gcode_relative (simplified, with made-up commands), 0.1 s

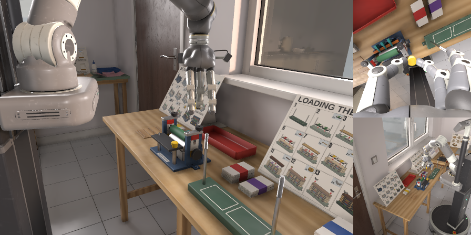R 478 30 252, 1 -6 -100, -19 -98 6, 18, tips 0 -22 175, 30 95 177, 0 19 177, -30 98 176. Base. Camera 236 -723 463, 21 92 -32, 98 -22 2

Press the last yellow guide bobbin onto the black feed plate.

G91 G1 X-12.4 Y20.2 Z0.2 A-0.1 B0.0 C3.4 S3.2
M100 (thumb) 0.0 -2.0 2.0
M100 (middle) 0.0 4.0 3.0
